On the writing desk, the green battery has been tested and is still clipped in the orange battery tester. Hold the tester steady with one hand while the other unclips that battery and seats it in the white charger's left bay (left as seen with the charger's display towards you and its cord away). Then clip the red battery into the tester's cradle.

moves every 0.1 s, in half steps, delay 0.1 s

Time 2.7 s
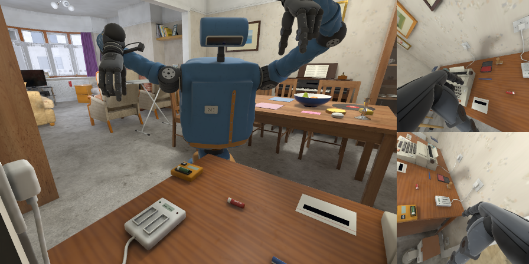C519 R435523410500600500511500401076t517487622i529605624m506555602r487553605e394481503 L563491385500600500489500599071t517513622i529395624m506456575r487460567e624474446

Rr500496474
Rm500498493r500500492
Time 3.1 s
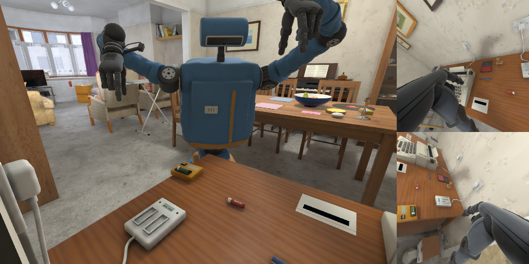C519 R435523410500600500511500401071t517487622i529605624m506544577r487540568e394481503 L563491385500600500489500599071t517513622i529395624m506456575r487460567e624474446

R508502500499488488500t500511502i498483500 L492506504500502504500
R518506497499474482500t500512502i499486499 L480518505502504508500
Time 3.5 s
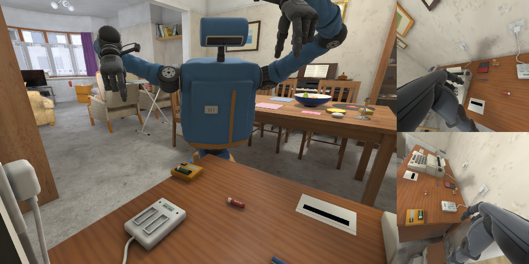C519 R438525409510599500526497403052t517498624i527588624m506544575r487540567e391487502 L560494386496600501492498600071t517513622i529395624m506456575r487460567e624475445

R543516488491444486500t500509491i499489486 L452548506505514518500
R545516488489442487500t500511485i499490490 L450550508505516520500
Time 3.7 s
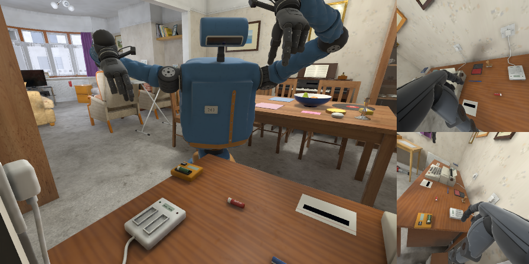C519 R443527408516599499545492411041t517505622i527580615m506544575r487540567e388494498 L554500386489599503497496600071t517513622i529395624m506456575r487460567e625478443

R545516490488442489500t500511488i499490497 L448552508505516520500
R545516490486444491500t500511492i499490499 L448552508505514520500e499540480
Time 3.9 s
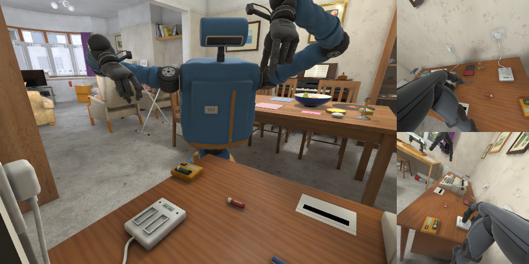C519 R448529406521598499563486424031t517512613i527575609m506544575r487540567e387501491 L548505387482598506504494600071t517513622i529395624m506456575r487460567e625483441

R545516488486444495500t500510497i499488500 L446552507505514522500e501544482
R545516488486442497500t500510499i499495500 L448552508505516522500e499550480
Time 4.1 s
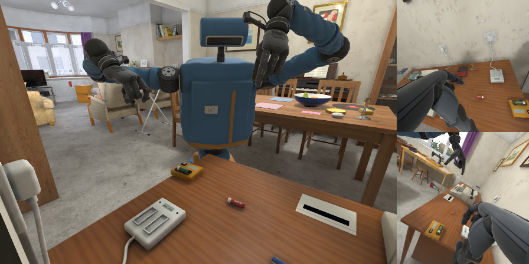C519 R452530405523597499575481436024t517517609i526570609m506544575r487540567e386507484 L543510387477597509508493599071t517513622i529395624m506456575r487460567e625487438

R545516488486442499500t500510500i499495500 L448552506505516520500e493548480
R547516488486444503500i500497500 L446552505505514520500
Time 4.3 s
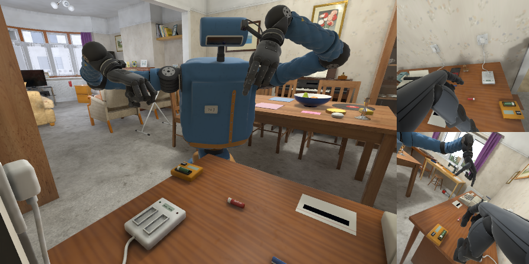C519 R458533403525597499589477461014t517524608i525564609m506544575r487540567e387515475 L535518388468594514517491598071t517513622i529395624m506456575r487460567e625492436

R547514488486444505500t500506500 L446552507505514520500
R547514488486444507500t501501498i500493497m500500498r500500499 L448552508503516520500
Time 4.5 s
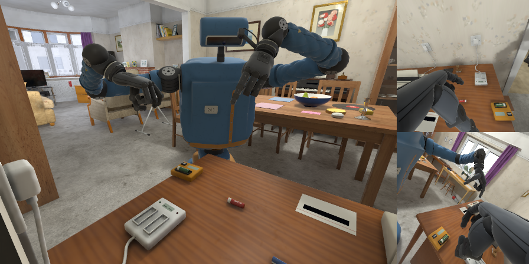C519 R463535401524597499596477482008t517529608i525562609m506544575r487540567e390524464 L528524389462591518523491597071t517513622i529395624m506456575r487460567e624497434

R549514490488444509500t500498500i500499500m500500499r500501500 L448552508503516522500
R549514490489444512500t500501500r500501500 L446552507505514522500
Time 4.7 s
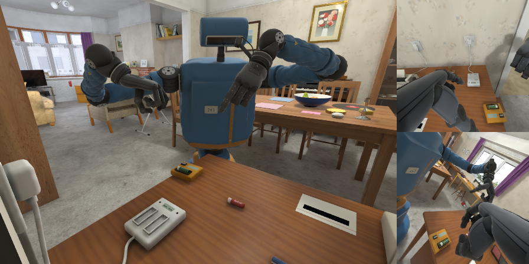C519 R468537399521598499598479505005t518530607i525558608m506544574r487540566e396530453 L522530390456587522530491595071t517513622i529395624m506456575r487460567e622504432

R549516488489442514500t501506498i500496498m500500499r500500499 L446552505505514520500
R549516488491442516500t502514494i499488493m500500497r500500497e578502420 L446552505505514520500
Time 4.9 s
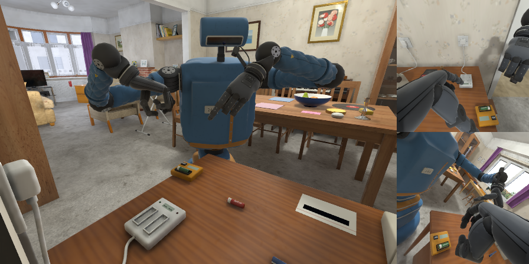C519 R473539398517599500595484527006t517530608i525560609m506544574r487541567e403533443 L516536390451583526536492593071t517513622i529395624m506456575r487460567e620510430

R549514488493442516500t500501500i500500499m500500501r500499500e573484427 L446554507505514520500
R549512488495446516500t499497502i501506503e569468437 L450548508503512518500
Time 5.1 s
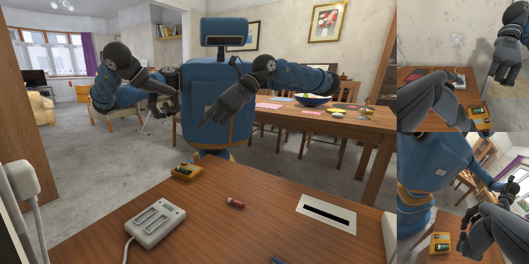C519 R478541396511599500587491548000t519538604i524552604m506544572r487541565e411534434 L509542391446579531541493591071t517513622i529395624m506456575r487460567e617517429

R549514488497452518500e567460447 L458542506503510514500
R540512492497468514500e552466462 L470528507502506508500
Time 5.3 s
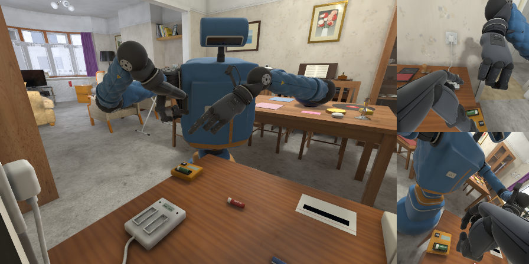C519 R483543394505600500576496565001t518534607i525558607m506544574r487540566e419530427 L503547392443575535546494589071t517513622i529395624m506456575r487460567e614524428

R528508495500486506500e529482479 L482516505
R516504499e514494491 L492504502
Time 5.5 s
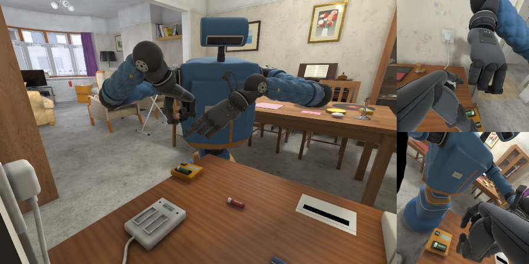C519 R487545393500600500568500573003t517532607i525560609m506544575r487540566e424526423 L500550392442573536548494588071t517513622i529395624m506456575r487460567e611527428

R508500500
R502498502498502500500
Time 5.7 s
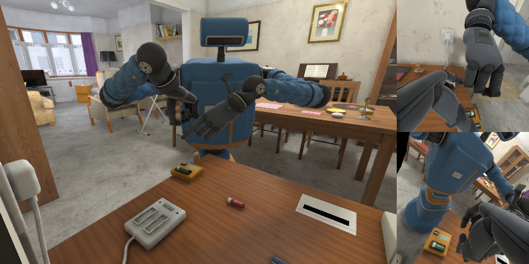C519 R488545393500600501568500573004t517532607i525560609m506544575r487540566e426525422 L500551392442573536548494588071t517513622i529395624m506456575r487460567e610528428

hold
hold
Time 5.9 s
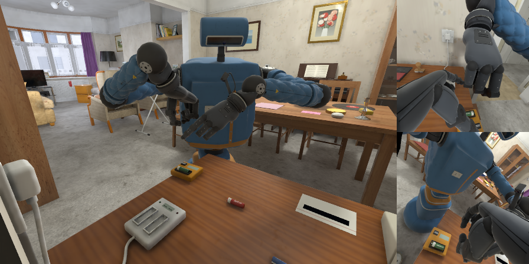C519 R488545393500600500568500573004t517532607i525560609m506544575r487540566e426525422 L500551392442573536548494588071t517513622i529395624m506456575r487460567e610527428

hold
R502496504
R502494504 L502494506
R502494504
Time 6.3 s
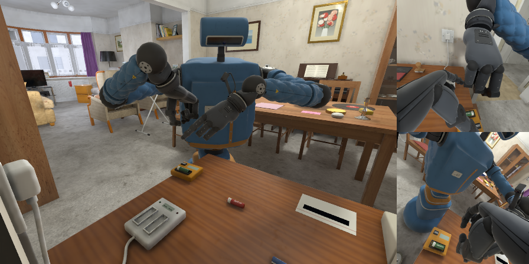C519 R488545393500600500569500573004t517532607i525560609m506544575r487540566e426525422 L500551392442573536548494588071t517513622i529395624m506456575r487460567e610527428

hold
hold
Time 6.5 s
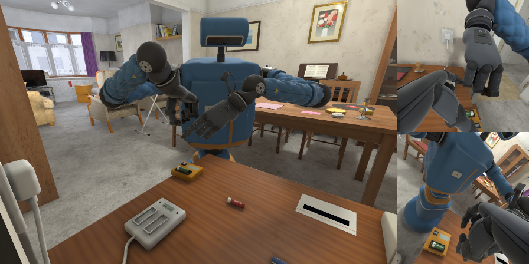C519 R488545393500600500569500573004t517532607i525560609m506544575r487540566e426525422 L500550393442573536548494588071t517513622i529395624m506456575r487460567e611527428

hold
R502502502e508512494 L502502502
R502514502e515542489 L502516500e494548498
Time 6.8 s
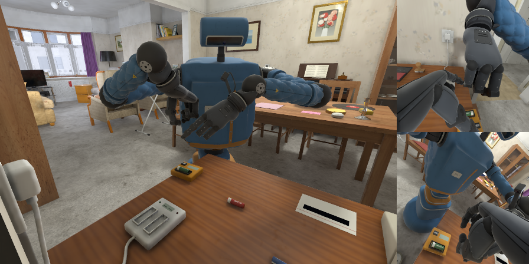C519 R488545393500600500569500573004t517532607i525560609m506544575r487540566e426525422 L500550392442573536548494588071t517513622i529395624m506456575r487460567e611527428

R502532500502500500500e519570485 L502532500e490584494
R502546498e519580483 L500546500502500500500e488596491
